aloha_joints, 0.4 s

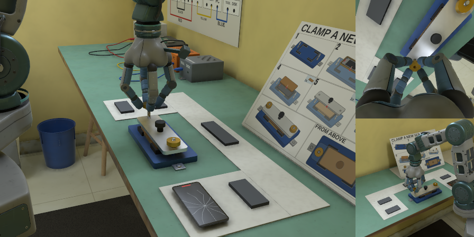R joints -33 45 10 116 0 55 -159, 506 20 79, 0 0 -100, -84 54 0, 25, tips 0 -21 156, 22 0 157, 0 22 157, -21 0 157. Torso joints 557. Base. Camera -73 -592 387, 69 61 -39, 67 -74 2
[-0.573, 0.787, 0.173, 2.031, 0.003, 0.953, -2.782, 0.15, 0.000, -0.021, 0.156, 0.022, 0.000, 0.157, 0.000, 0.022, 0.157, -0.021, 0.000, 0.157, 0.557, 0.000, 0.000, 0.000]

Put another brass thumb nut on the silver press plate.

[-0.558, 0.767, 0.177, 2.049, 0.004, 0.932, -2.895, 0.06, 0.000, -0.015, 0.154, 0.009, 0.000, 0.151, 0.000, 0.008, 0.151, -0.009, 0.000, 0.151, 0.557, 0.000, 0.000, 0.000]
